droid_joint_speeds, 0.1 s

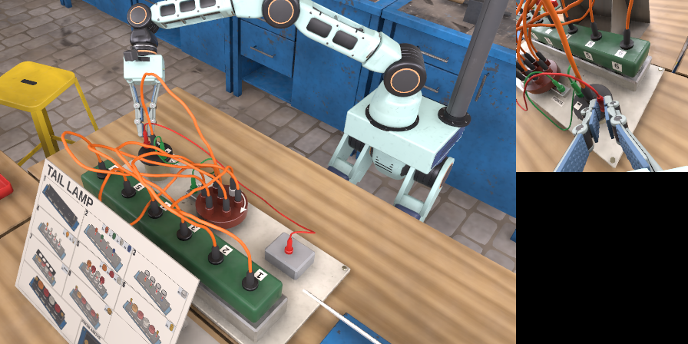R joints 57 60 8 45 39 84 -105, 568 -407 128, 51 51 -69, 71 -71 1, 10. Torso joints 302. Base. Camera 1143 438 905, -57 -47 -68, -65 76 2

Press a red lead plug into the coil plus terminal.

[0.00, 0.00, 0.00, 0.00, 0.00, 0.00, 0.00, 0.96, 0.000, 0.000, 0.000, 0.00]
